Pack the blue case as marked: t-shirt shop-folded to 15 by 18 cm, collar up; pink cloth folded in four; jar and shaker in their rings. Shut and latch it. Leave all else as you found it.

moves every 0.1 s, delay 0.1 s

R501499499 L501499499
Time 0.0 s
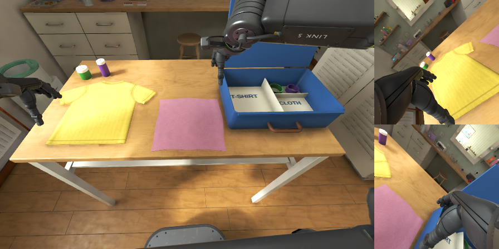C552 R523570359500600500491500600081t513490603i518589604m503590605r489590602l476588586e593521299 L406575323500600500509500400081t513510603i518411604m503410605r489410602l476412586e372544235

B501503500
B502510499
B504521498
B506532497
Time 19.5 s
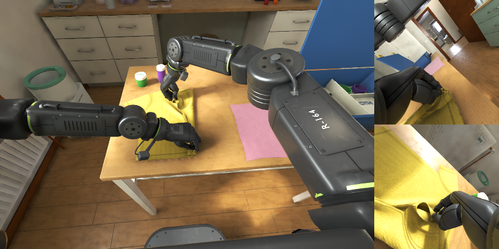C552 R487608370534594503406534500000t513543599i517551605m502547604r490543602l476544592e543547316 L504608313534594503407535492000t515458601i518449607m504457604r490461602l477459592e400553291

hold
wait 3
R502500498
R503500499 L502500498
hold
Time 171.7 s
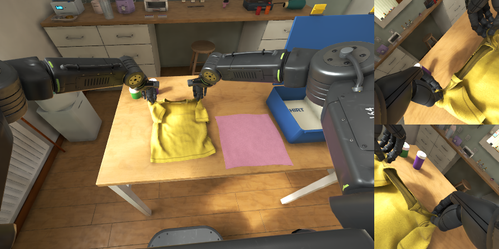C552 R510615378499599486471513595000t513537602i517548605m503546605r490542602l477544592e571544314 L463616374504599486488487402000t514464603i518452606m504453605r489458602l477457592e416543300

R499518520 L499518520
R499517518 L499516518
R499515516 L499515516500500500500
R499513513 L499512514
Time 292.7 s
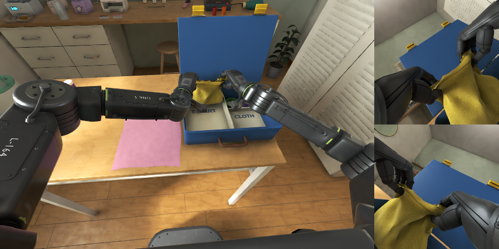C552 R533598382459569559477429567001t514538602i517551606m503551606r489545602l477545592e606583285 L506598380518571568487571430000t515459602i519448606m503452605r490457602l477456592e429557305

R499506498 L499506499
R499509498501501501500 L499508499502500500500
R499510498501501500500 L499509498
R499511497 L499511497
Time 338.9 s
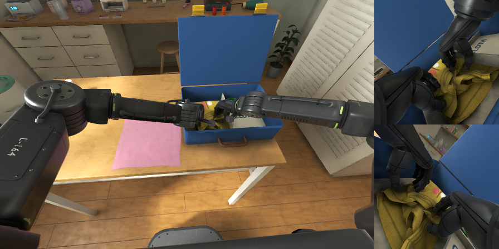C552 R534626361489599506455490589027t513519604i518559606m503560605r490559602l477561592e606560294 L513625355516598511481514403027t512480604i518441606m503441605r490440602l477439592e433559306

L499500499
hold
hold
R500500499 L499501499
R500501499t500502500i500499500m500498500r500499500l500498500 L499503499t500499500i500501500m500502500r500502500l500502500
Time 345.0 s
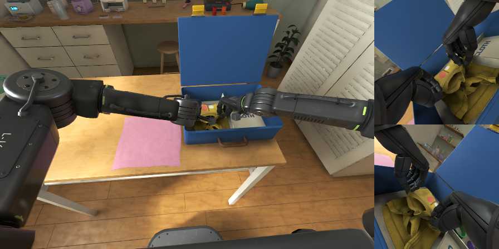C552 R533616355481598508455484588001t513533604i517546605m504548605r489543602l477544592e611556289 L509616352510598515483516403000t514464603i518452604m503451605r490455602l477453592e430552306

R499498492497499501500 L499499493498499502500
R499500492497499500500 L499500493497500502500
R498501492497499499500 L499501493497500501500
R498503492496499499500 L499502493497500501500
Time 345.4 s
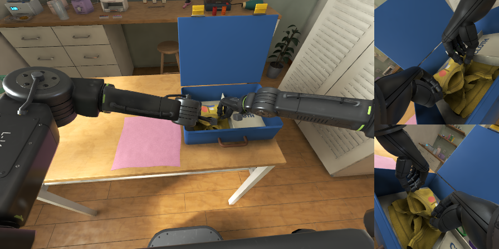C552 R533615353480598505455487588001t513533604i517546605m504548605r489543602l477544592e612555289 L509616350507599512484513402000t514464603i518452604m503451605r490455602l477453592e431551306

R498504493496498499500 L499504493497500501500
R499506493 L499505493
R499506494497498499500 L499506494498500501500
R499506494 L499506495498500501500
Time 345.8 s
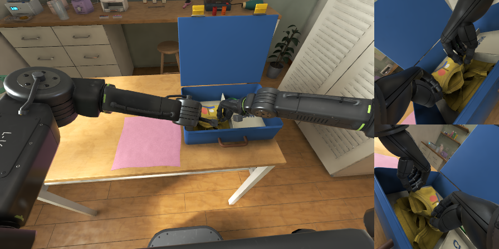C552 R533617350481598500453491588001t513533604i517546605m504548605r489543602l477544592e612555289 L509617348506599509484509402000t514464603i518452604m503451605r490455602l477453592e431551306

R499504496 L499504496
hold
L499501498
hold
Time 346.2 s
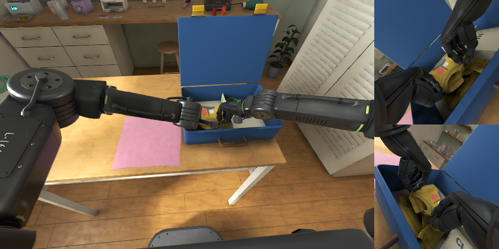C552 R533619349482598498452493587001t513533604i517546605m504548605r489543602l477544592e612555289 L509619346505600507484507402000t514464603i518452604m503451605r490455602l477453592e432552306

hold
hold
R499501499 L499501499
R499503499500500499500 L499502499
R499506500 L499505500
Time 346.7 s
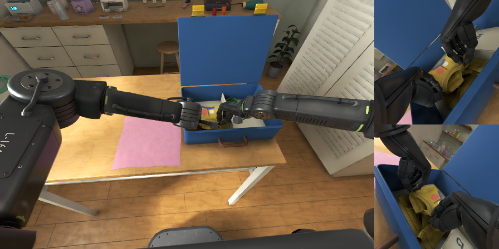C552 R533619349482598498452493587001t513533604i517546605m504548605r489543602l477544592e612555289 L509619346505600507484507402000t514464603i518452604m503451605r490455602l477453592e432552306

R499508501501499498500 L500507500
R499509501501499498500 L500508500
R499509501501499498500 L500508501e505502501
R499509501501500498500 L499508501e505501501
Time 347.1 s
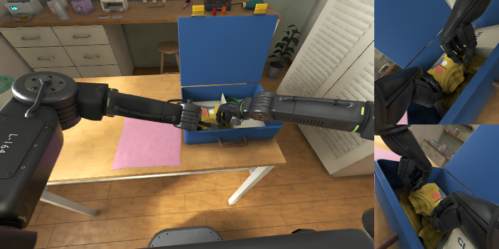C552 R533621350483599498451493587001t513533604i517546605m504548605r489543602l477544592e611556290 L509621347505600506484507402000t514464603i518452604m503451605r490455602l477453592e432554306

R499509501501500498500 L499507501e502503500
R499507500501500498500 L499506500
R499506500 L499505500
hold
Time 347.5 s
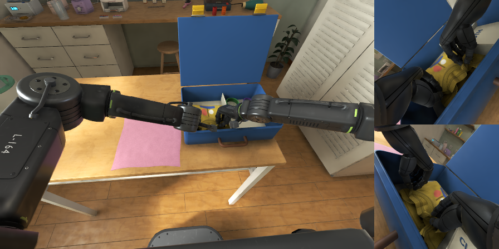C552 R533625350485599499451493587001t513533604i517546605m504548605r489542602l477544592e610558291 L509624347505600507484507402000t514464603i518452604m503451605r490455602l477453592e433555306

L500501499
R500499499t500501500i501500500m500501500r500502500l500502500 Lt499500500i500501500r500499500l500499500
Rt500497501i500503501m500503501r500506500l499505500 Lt499506501i500498500m500498500r500495500l500495500
R499498499t500494501i500506501m500504501r501507500l500507500 L499498499t499509502i500496501m500497501r500493500l500494500
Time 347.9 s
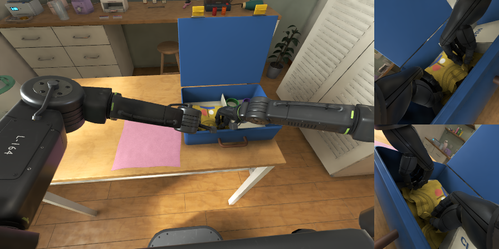C552 R533626350486599499451493587002t513533604i518546605m504548605r489543602l477545592e610558291 L509626347505600507484507402000t514464603i518452604m503451605r490455602l477453592e433556306

Rr500508500l500506500 Lt499508502m500497501r500494500l500494500
Rt500496500m500502500l500505500
hold
Rl500502500 Lt500501500
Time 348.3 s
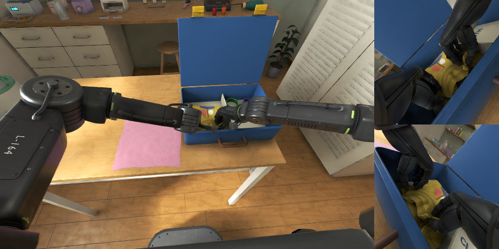C552 R533626351486599499451493587012t513527605i518552606m504552605r489552602l477552592e610558291 L509625347505600507484507402012t512473605i518448605m503448605r490448602l477446592e433556306

Rt500498500i500502500m500502500r500502500l500503500 Lt500502500i500498500m500498500r500498500l500498500
Rt500497500i500503499m500503500r500503500 Lt500503500i500497500m500497500l500497500
Rl500502500 L499499499r500498500l500498500
R500498499t500499500i500501500
L499498499
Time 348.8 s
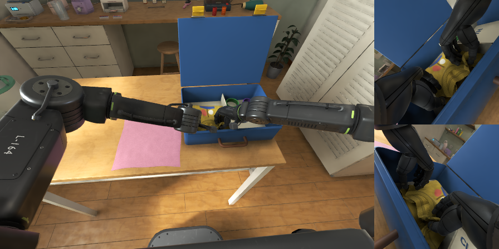C552 R533626351486599499451493587017t513524604i518554605m504554605r489555602l477556592e610558291 L509625347505600507484507402017t512476605i518446605m503446605r490446602l477443592e433556306

R499496499 L499496499
R499493499 L499493499
R499487499i500501500 L499487499
R499481499t500499500l500501500 L499482499i500499500r500499500l500499500
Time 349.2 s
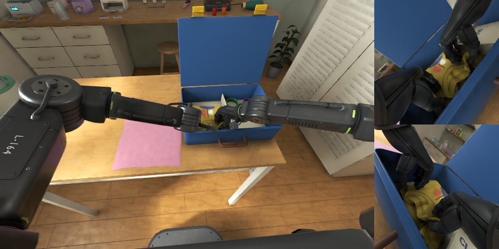C552 R533625351486599499451493587018t513524604i518554605m504555605r489555602l477557592e610558291 L509624347505600507484507402018t512476605i518445605m503445605r490445602l477443592e433555306

R499478499 L499478498
R499476499m500501500r500501500 L499477499t500501500m500499500
R499477499 L499477499
R499477499500499500500t500499500i500501500l500501500 L499478499i500499500m500499500r500499500l500499500e498484499
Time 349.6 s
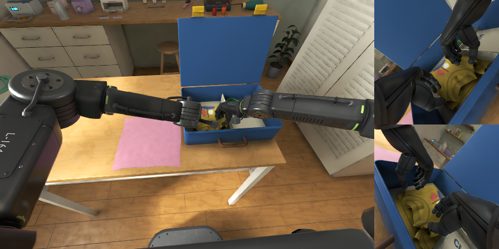C552 R533619351486599500451493587019t513523604i518555605m504555605r489556602l477557592e611555290 L509618347505600507484508402019t512476605i518445605m503445605r490444602l477443592e432552306

R500478499500496500500e502489499 L499478499499503499500
R502478500500494501500t500499500i500501500m500501500r500501500l500501500e502488499 L498479500499506498500t500501500m500499500r500499500l500499500
R505479502499492501500l500501500 L496479501499509497500l500499500
R507479505499491501500t500499500i500501500m500501500r500501500l500501500 L494480501499510496500t500502500i500499500m500499500r500499500l500499500
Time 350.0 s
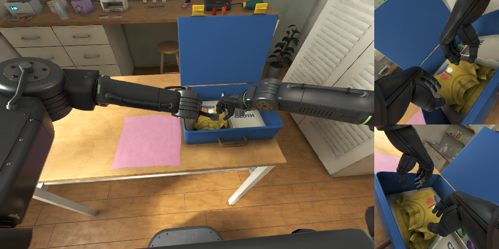C552 R533611351486599499448493585021t512523604i518556605m504556605r489557602l477558592e612551289 L509610347506600506481507402021t512477605i518444605m503444605r490443602l477442592e430546306

R509481506499490501500m500501500l500501500 L493482501499510496500l500499500
R511482507499490501500t500499500i500501500r500501500 L493484502499509497500m500499500l500499500
R510485506499492502500 L495487502499508497500
R507489504500494501500 L496490501500506498500
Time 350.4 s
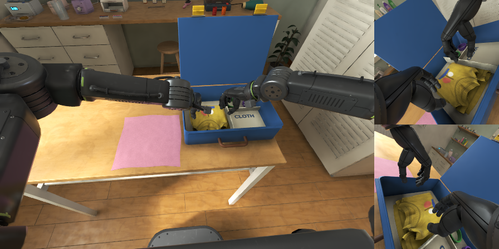C552 R537605353485599496439494579023t512522604i518557605m504557605r489558602l477559592e613548288 L507604348510599504470507405023t512479605i518443605m503443605r490442602l477441592e425543304

R504493502500496501500 L497494500
hold
hold
hold
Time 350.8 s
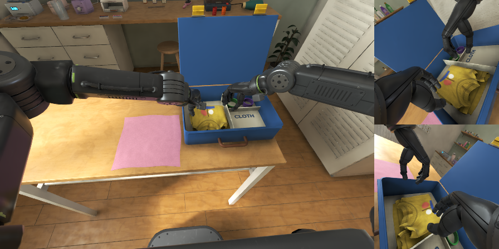C552 R539602354484599495434493575023t512521604i518557605m504557605r489558602l477559592e614548287 L506602349512599503466507406024t512479605i518443605m503442606r490442602l477440592e422542303

hold
R497500498 L498500499
R495499497 L496500499500501500500
R492499495500499499500 L493499500500502500500
R489498493500498499500t500499500l500501500 L491499501500503500500i500499500r500499500
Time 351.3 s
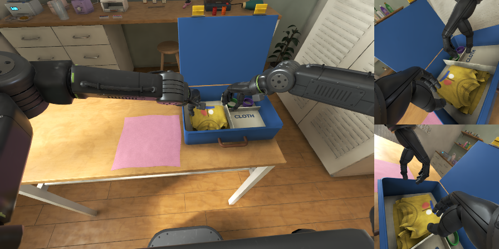C552 R538602354484599495434493575023t512521604i518557605m504557605r489558602l477559592e613548287 L506602349512599503465507406024t512479605i518443605m503442606r490442602l477440592e422542303

R485498490501496499500 L488499502500504500500
R482498488501495499500i500501500m500501500 L485499502500506501500
R478498486501494499500 L482499503500507501500
R474498484501494498500r500501500 L479498503500508501500t501501500m500499500l500499500
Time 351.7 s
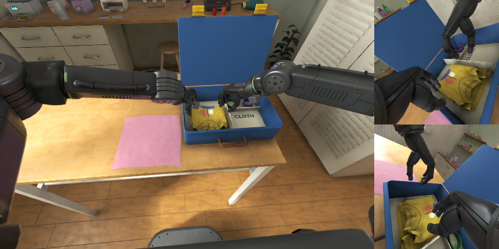C552 R534602351485599495432493573024t512521604i518558605m504558605r489558602l477560592e612548288 L502602349512599502461507408024t512479605i518442605m503442606r489441602l477440592e418542301

R470498482501493498500e488494513 L477498504500509501500
R468498481501493498500t500499500l500501500 L475498504500509501500e482494490
R467498480501492498500 L474499505500510501500
R466498480501492498500m500501500 L473499505500510501500t500501500i500499500r500499500l500499500
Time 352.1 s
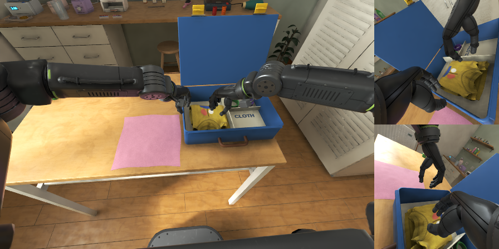C552 R525601346487599495426494567025t512521604i518558605m504558605r489559602l477560592e609546292 L495601351511599501452506412025t513480605i518442605m503442606r489441602l477440592e413540299

R466499480501492499500 L473499505500510502500
R466499480501491499500i500501500r500501500 L473499504500510502500m500499500
R466499481501491499500 L474499504500510502500
R466499481501492498500 L474499504500510501500
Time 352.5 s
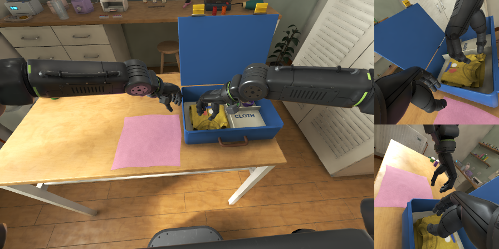C552 R514600340490599495420495560026t512520604i518559605m503559605r489559602l477561592e604544297 L487601353509600500442505419027t513480605i518441605m503441606r489441602l477439592e407539295

R466499482501492498500 L475499504500510501500
R466500482501492498500 L475499504500511501500
R466500482501492499500e473497518 L474500504501510501500
R466500482501492499500e473496517 L474500504501510501500
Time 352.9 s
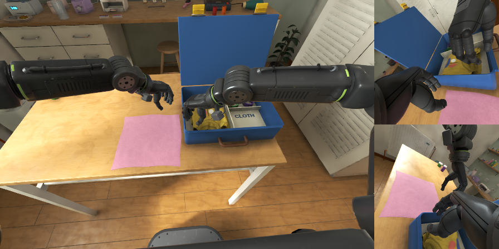C552 R503600334493600495415496552027t512520604i518559606m503559605r489560602l477561592e597544303 L478601354508600499433504426027t513480605i518441605m503441606r489440602l477439592e402541292

R466500482501492499500e470497517 L474500504501510502500
R465501482501492499500e471499516 L473502504500510502500
R464502482501492499500e468500516 L473502505501510501500
R464503482501492499500e467501515 L472504504500509501500
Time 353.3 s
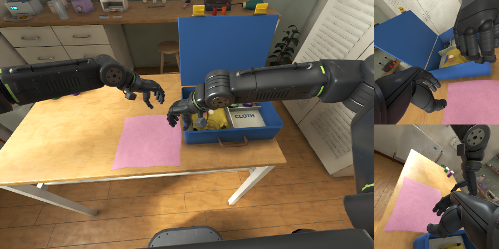C552 R492601328495600496410497544027t512520604i518559606m503559605r489560602l477561592e588543308 L469601356506600499424504435027t513480605i518441605m503441606r489440602l477439592e398544289

R463504482501492499500e467501514 L472505504501510501500
R463505481501492500500 L471506504501509501500
R463506481501492500500 L471507505501510501500
R464506482501492500500 L471508505501509502500
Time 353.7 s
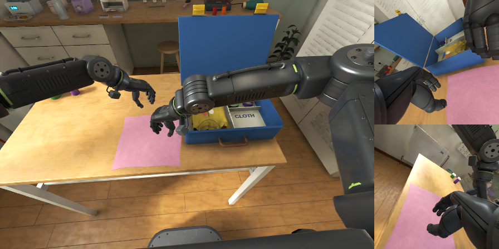C552 R479602322497600496406498535027t512520604i518559606m503559605r489560602l477561592e576543313 L460603357505600499417503444027t513480605i518441605m503441606r489440602l477439592e395548286

R464507482501492499500 L472509504501510502500
R465508483501492499500 L474509504501509501500
R465509483501492499500 L476510503500510501500e501508500
R466510485502492500500e465507504 L477511503500509501500
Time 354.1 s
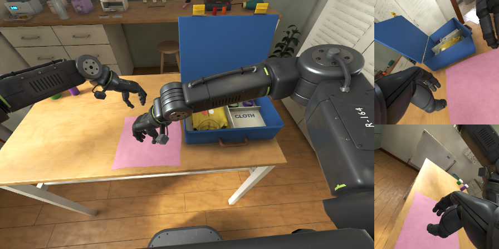C552 R467605316498600497403499526027t512520604i518559606m503559605r489560602l477561592e564545316 L450606359503600499411502454027t513480605i518441605m503441606r489440602l477439592e394552285

R467511486502492500500e463505502 L479512503501509502500
R469511488502492500500 L481512502501509502500
R470513489501492499500 L483513501501510502500
R471512491501492500500 L485512500501510502500
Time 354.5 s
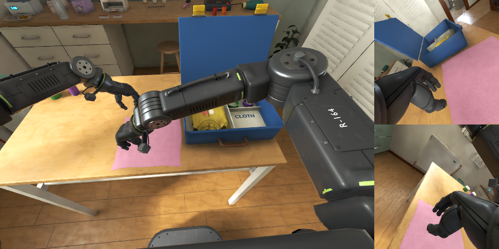C552 R456609312500600499401500516027t512520604i518559606m503559605r489560602l477561592e551547317 L442610360502600500407502463027t513480605i518441605m503441606r489440602l477439592e395554286

R473514493501493500500 L488514500500508501500
R476515494501494500500 L491516499500506501500
R479519495501495500500 L493519499500505501500
R481522496501496500500e479524495 L495519499500504500500
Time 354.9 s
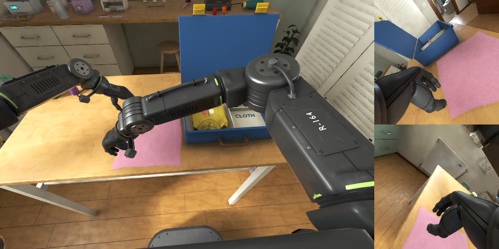C552 R446613309501600499400501508027t512520604i518559606m503559605r489560602l477561592e541550316 L437615361501600500404501473027t513480605i518441605m503441606r489440602l477439592e396557287

R484523497501497501500e485529495 L496519499500504500500
R487522498500498501500e489533494 L497518498
R491519498500498501500e492531494 L498516498501502501500
R493515498e494524495 L499512499501502501500
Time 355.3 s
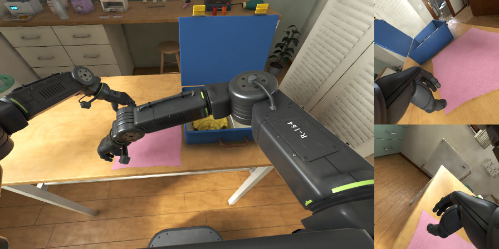C552 R440621308501600500400501504027t512520604i518559606m503559605r489560602l477561592e536559314 L435622361501600500403501478027t513480605i518441605m503441606r489440602l477439592e398562288

R495511498e495520495 L500509499
R497508498e497516496 L501505499500501500500
Re498511497 L501502499
hold
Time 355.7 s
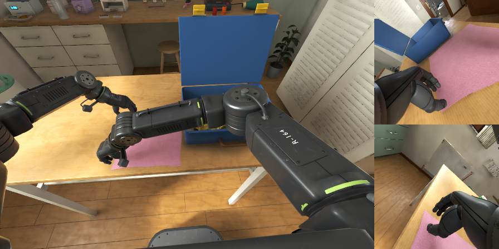C552 R438626308500600499400500502027t512520604i518559606m503559605r489560602l477561592e534566313 L435626361500600500402500479027t513480605i518441605m503441606r489440602l477439592e399563288

hold
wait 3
R502499499 L502499498
R503499499
hold
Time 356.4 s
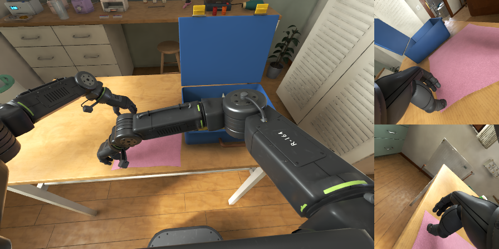C552 R438626308500600500400500503027t512520604i518559606m503559605r489560602l477561592e534568312 L435627361500600500402500479027t513480605i518441605m503441606r489440602l477439592e399564288

hold
hold
R501501499 L501501499
R501504500e500509498 L501503499
R502506500e501514497 L502506499
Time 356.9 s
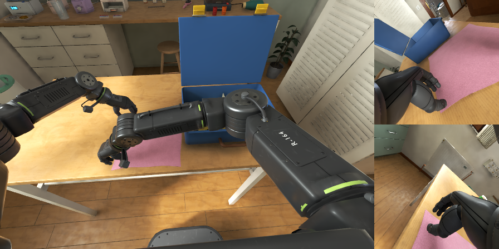C552 R438626308500600500400500503027t512520604i518559606m503559605r489560602l477561592e535568313 L435627360500600500402500479027t513480605i518441605m503441606r489440602l477439592e399564288

R502508501e502516496 L502507499
R503509501e501516496 L501508500
R502509500e501514496 L501508500
R502508500e501516495 L501507499
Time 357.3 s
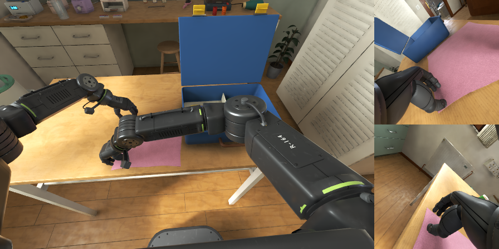C552 R438629309500600500400500503027t512520604i518559606m503559605r489560602l477561592e535572312 L435629361500600500402500479027t513480605i518441605m503441606r489440602l477439592e400565288

R502506500e501512496 L501505499
R502504499e500509497 L501503499
Re500505498
hold
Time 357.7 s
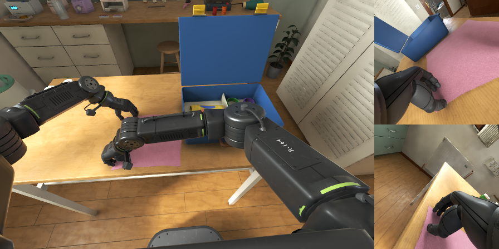C552 R439631309500600500400500503027t512520604i518559606m503559605r489560602l477561592e536576310 L435631361501600500402501479027t513481605i518441605m503441605r489440602l477439592e400566289

hold
hold
R502501500500500502500t501499500
R502501499500500504500t501500500i500499500r500498500l500498500 L501501499t500498500i500501500r500503500l500502500
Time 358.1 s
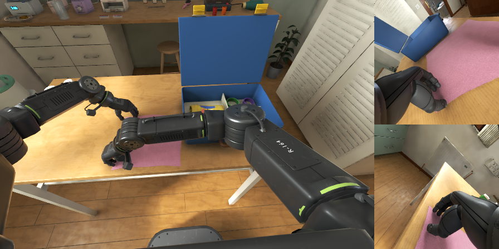C552 R439631309500600500400500503027t512520604i518559605m503559605r489560602l477561592e536577310 L435631361500600500402500479027t513481605i518441605m503441605r489440602l477439592e401566289

Rt501505499i500497499m500499499r500494500l500494500 Lt500494499i499503500m500502500r500506500l500506500
Rt501509498i500495499m500497499 Lt500489498i499505499m500503499
Li500505499m500503499r500504500l500504500
Lt500495499i500503499r500503500l500503500
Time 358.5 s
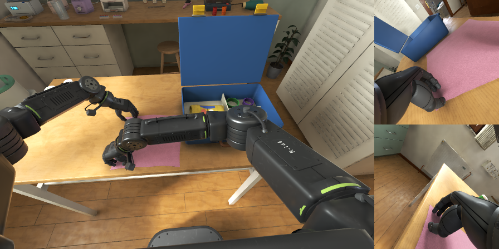C552 R439631309497600500400497502019t513525603i518556605m504557604r489555602l477556592e537578310 L435631361500600500402500479018t513474604i517444605m503443605r489446602l477444592e401566289

Rt500503500i500498500m500499500r500498500l500499500 Lt500498499m500502500
Ri500498500m500499500l500499500 Lt500497499i500502500
Rt500502500i500498500m500499500r500498500l500498500
Rt500503500i500497500m500498500r500498500 Lt500497500i500502500m500502500r500501500l500501500
Rl500498500
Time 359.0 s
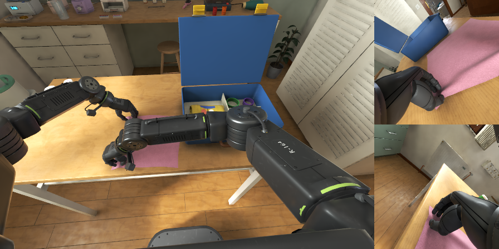C552 R439632309497600500400497503012t513529603i518553605m504556604r489552602l477554592e537578310 L435631361500600500402501479012t513470603i518447605m503444605r489448602l477447592e401566289

Rm500498500r500498500 Lt500497500i500502500m500503500r500502500l500502500
Rt501503499i500497499m500498500r500498500l499498500 Lt500497499
Ri500497499m500498500r500498500l499498500 Lt500497499i500502500m500503500r500502500l500502500
Lt500497499
Rm500499500l500499500 Lm500503499
Lt500497499i500502499r500501500
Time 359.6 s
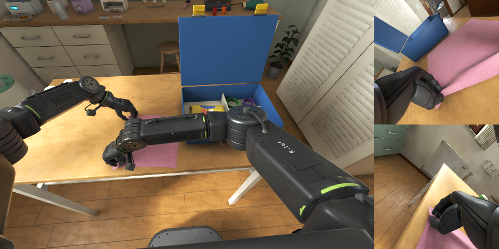C552 R439632309497600500400497503007t513532602i518551604m504552604r489549602l477551592e537578310 L435631361501600500402501479008t514468603i517450605m503446605r490451602l476449592e401566289

Rr500499500 Ll500501500
Lm500501500
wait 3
R500499500 L500499499t500498500
R499497500e499507497 L499497499
R497495499e498508496 L497495498
